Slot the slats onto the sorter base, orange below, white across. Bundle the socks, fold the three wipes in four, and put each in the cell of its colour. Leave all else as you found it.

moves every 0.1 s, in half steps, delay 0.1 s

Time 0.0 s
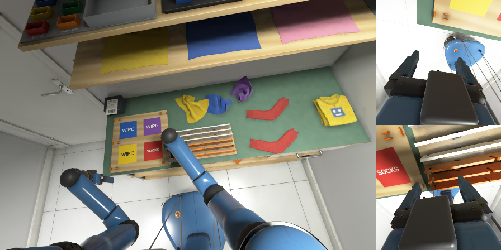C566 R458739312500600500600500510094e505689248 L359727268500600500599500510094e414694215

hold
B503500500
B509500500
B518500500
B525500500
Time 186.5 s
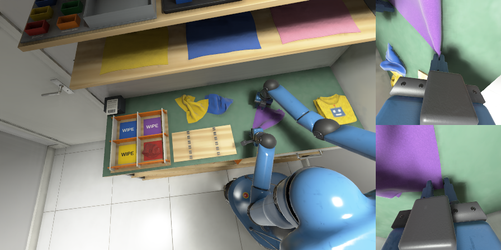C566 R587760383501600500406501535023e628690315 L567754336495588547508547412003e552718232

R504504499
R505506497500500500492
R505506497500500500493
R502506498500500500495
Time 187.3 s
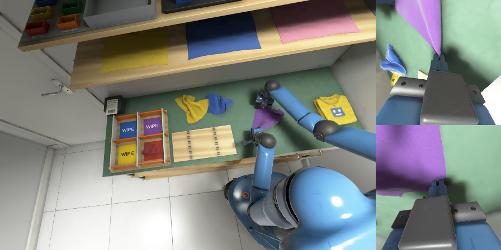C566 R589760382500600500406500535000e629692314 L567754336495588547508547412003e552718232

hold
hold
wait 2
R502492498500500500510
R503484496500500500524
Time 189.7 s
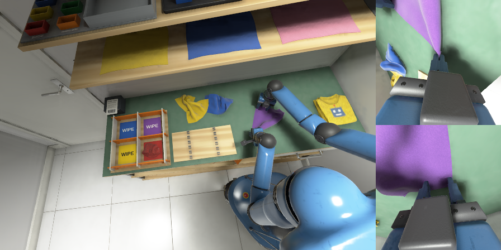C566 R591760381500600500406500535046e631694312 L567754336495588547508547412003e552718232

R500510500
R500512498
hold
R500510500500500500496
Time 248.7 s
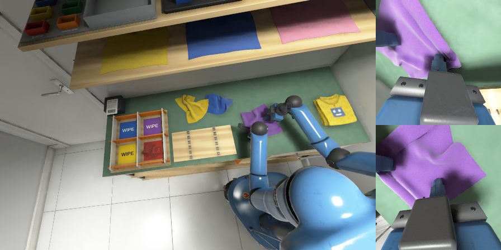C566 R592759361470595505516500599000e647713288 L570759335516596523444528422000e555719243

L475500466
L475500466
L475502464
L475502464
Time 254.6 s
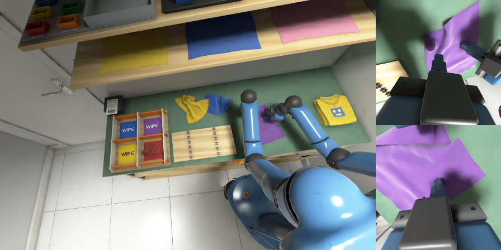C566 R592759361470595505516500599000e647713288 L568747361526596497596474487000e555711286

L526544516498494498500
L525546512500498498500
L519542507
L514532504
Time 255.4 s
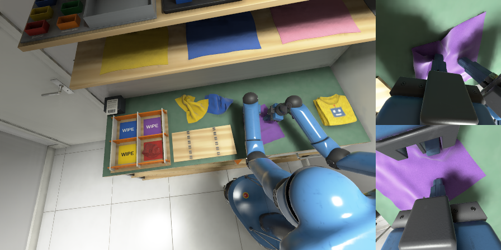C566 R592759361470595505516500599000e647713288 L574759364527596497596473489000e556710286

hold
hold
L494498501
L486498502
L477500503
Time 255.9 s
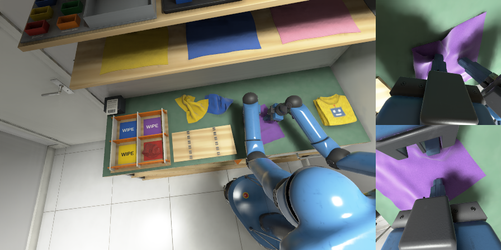C566 R592759361470595505516500599000e647713288 L573759364527596497596473489000e556710286

L469500501
L463500503
L459500504
L457500504
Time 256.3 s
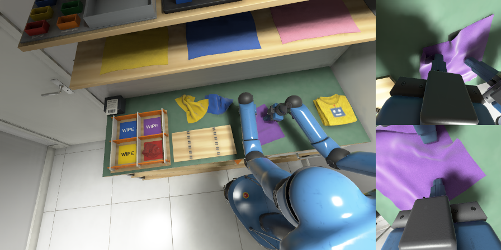C566 R592759361470595505516500599000e647713288 L566759365527596497596473489000e553710287

L457500504
L457500504
L457500504
L457500504
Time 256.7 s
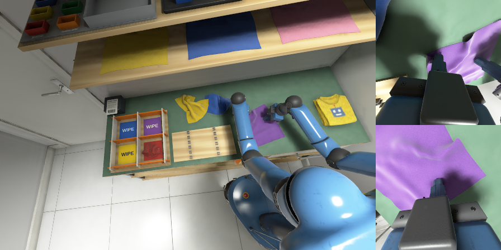C566 R592759361470595505516500599000e647713288 L555759365527596497595472489000e550709288

L457498504
L457498502
L457500502
L457500504
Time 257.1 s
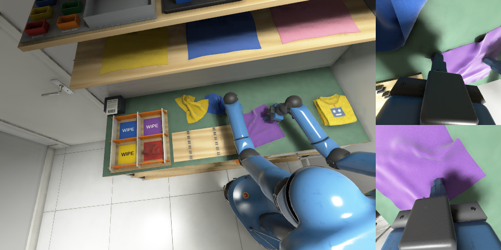C566 R592759361470595505516500599000e647713288 L546759366527596497595472489000e546708290

L459498504
L463490503
L469480501
L480468501
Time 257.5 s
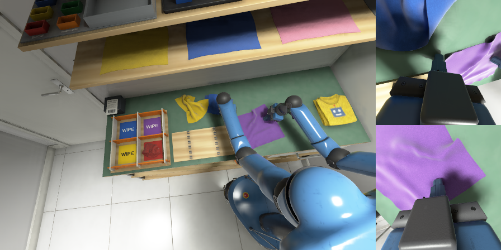C566 R592759361470595505516500599000e647713288 L538757367527596497595472489000e543707292

L490460500
L496460499502502502500
L498466498504508503510
L501474496507518505500
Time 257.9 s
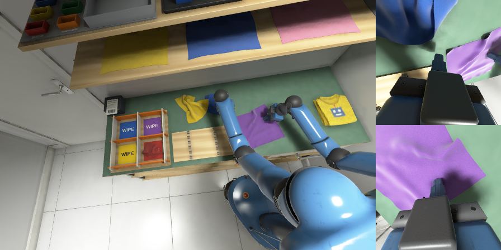C566 R592759361470595505516500599000e647713288 L536748366526597498596474486000e543706292

L503482496511526508516
L505486497513530508500
L507486497513530508517
L507486497515530508500
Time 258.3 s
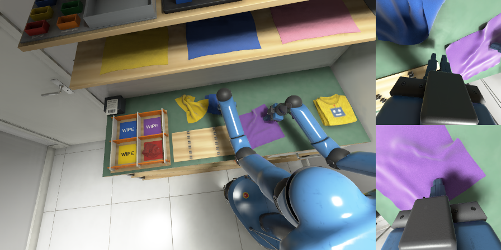C566 R592759361470595505516500599000e647713288 L537745366521598502592481467022e545708290

L507486497515530508508
L505486497513530508500
L505486495513530508507
L507484497515530508500
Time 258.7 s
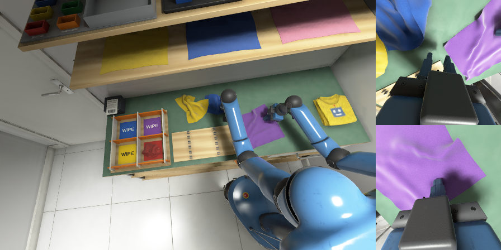C566 R592759361470595505516500599000e647713288 L538742365516598508583491444037e546710286

L509484497515530508507
L507486497515530508500
L507486497515530508507
L507486497513530508500
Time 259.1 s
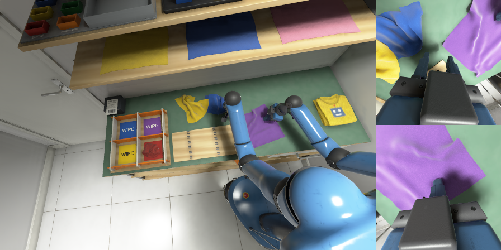C566 R592759361470595505516500599000e647713288 L540738364512598516568504426051e548712282

L507484497513530508506
L507486497513526508500
L507488497511522506500
L504492499508518503500
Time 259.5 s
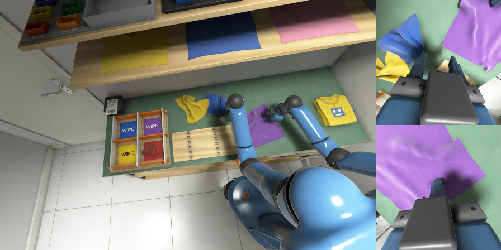C566 R592759361470595505516500599000e647713288 L541735364510596525548517414058e549713279

L502496500506512503500
L502496500
L500498500500502500503
L500500500
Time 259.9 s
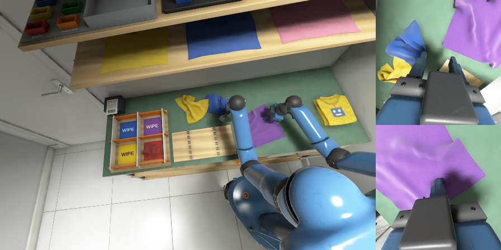C566 R592759361470595505516500599000e647713288 L542734364511596526543520412058e549714278

hold
hold
hold
hold
R500494500500500500510 L502504500498500502497
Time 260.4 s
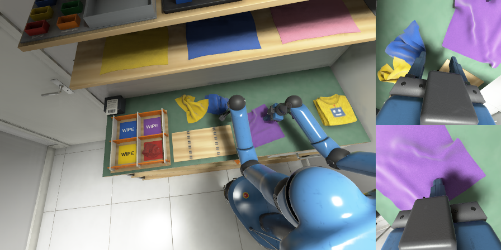C566 R592759361470595505516500599000e647713288 L542734363511596526543519412061e549714278

R500484500 L506510499495502503493
R499472504 L510516500493506503500
R501464508500498500515 L512520500491506505488
R503472519499488494500 L514524500489508506500
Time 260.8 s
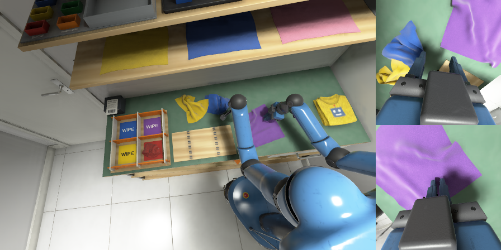C566 R592753362470595504514500599015e647712289 L544738363508598520539515409049e550713279

R504484527500476486504 L518526501489508506492
R505492535502470484500 L518528503487508506500
R504496539502468484505 L518528501487510506495
R506498541503468482500 L516528498487510506500
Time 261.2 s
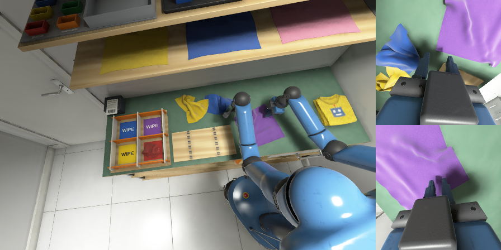C566 R593752369480598500494498600024e642707299 L547744364505599511532509406039e552712282

R506498539503470482505 L518528499487508506495
R506496539503470482500 L516528500487508508500
R506496539503470482504 L514530500489508506500
R506504537502472484500 L508532499493506503500
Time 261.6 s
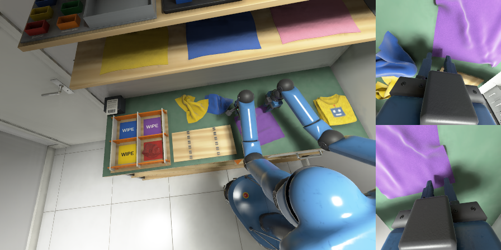C566 R595751379495600499468500595033e636699308 L551752364500600500525500403034e554711286

R505512531502476486500 L504532501
R503524519503486492500 L502530500
R501532506 L500524500
R500530500 L500518498
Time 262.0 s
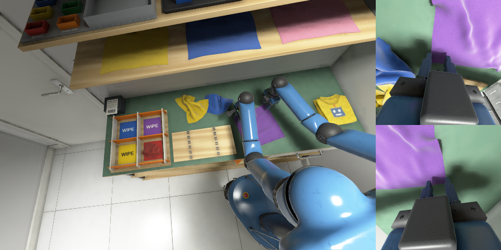C566 R595757382500600500460500592033e634695312 L551758364500600500525500403034e554711285

R500520500500500500500 L500512498
R500510500 L500506500
L500502500
hold
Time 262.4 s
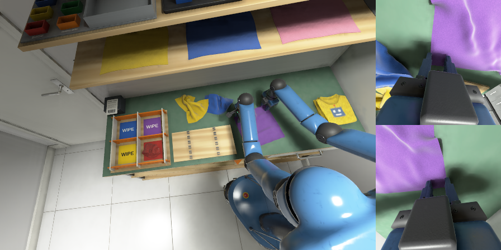C566 R595759382500600499460501591033e633695313 L551759364500600500525500403034e554711285

hold
R500502498 L500500500
R500506500 L500504500
R500508500 L500506500
R500508500 L500506500
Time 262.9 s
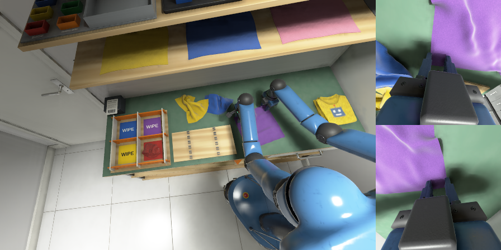C566 R595760382500600499460501591033e633695313 L551760364500600500525500403034e554711285

R500510500 L500506500
L500506500
R500510500500500500496 L500508500500500500495
hold
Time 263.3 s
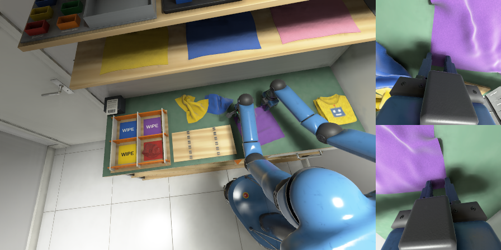C566 R595760382500600500460500591033e633695313 L551760364500600500525500403034e554711285

R500510500500500500496
L500506500
R500510500498500500495 L500506500500500500495
hold
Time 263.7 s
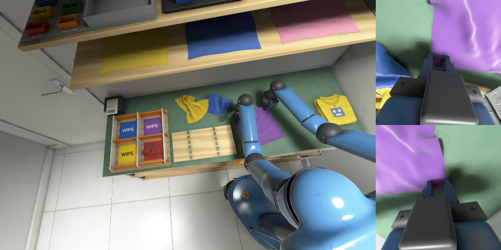C566 R595760382500600500460500591030e633695313 L552760364500600500525500403025e554711284

R500508500500500500495
hold
hold
R500510500
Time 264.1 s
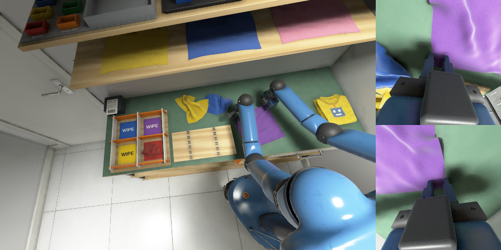C566 R595760382500600500460500592026e633695313 L552760364500600500525501403025e554711284

R500510500500500502495 L500506502498500500496
hold
L500508502500500500500
R500508500
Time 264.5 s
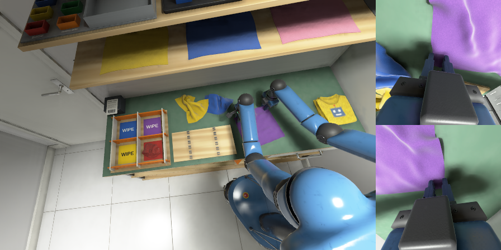C566 R595760382499600500460500592021e633695313 L552760364500600500525500403023e554711285

L500506500
R500510500
R500510500498500500495 L500508500500500500495
hold
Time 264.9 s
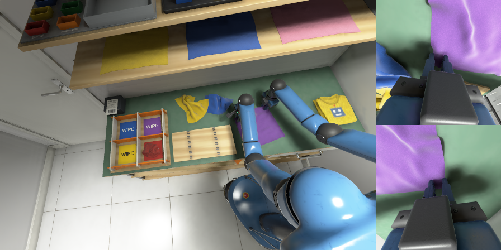C566 R595760382500600500460500592021e633695313 L552760364499600500525500403018e554711285

R500508500500500500500
hold
hold
R500510500 L500506502
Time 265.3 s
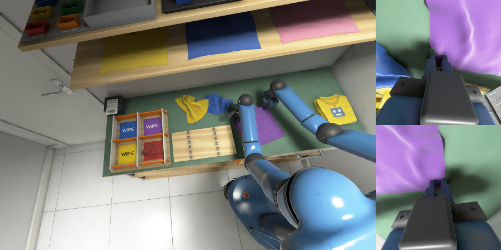C566 R595760382500600500460500592017e633695313 L552760364499600500525500403018e554711285

R500510500500500500496 L500506502500500500495
hold
hold
L498508500
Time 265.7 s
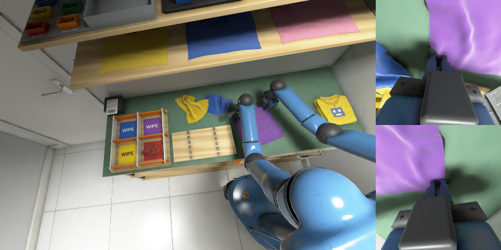C566 R595760382500600500460500592014e633695313 L552760364499600500525501403015e554711285

R500510500498500500493 L498508500500500498493
R500510500498500500493 L500506502498500500493
L500508502498500500494
R500510500500500500495 L500508502500500500494
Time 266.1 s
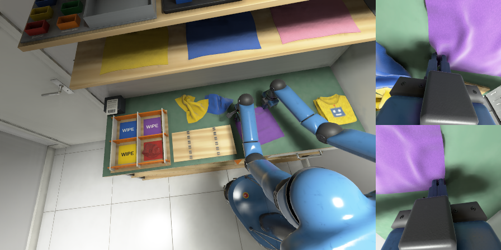C566 R595760382500600500460500592005e633695313 L552760364500600500525500403012e554711285

L498508500500500500494
hold
hold
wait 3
R500492498498500500510
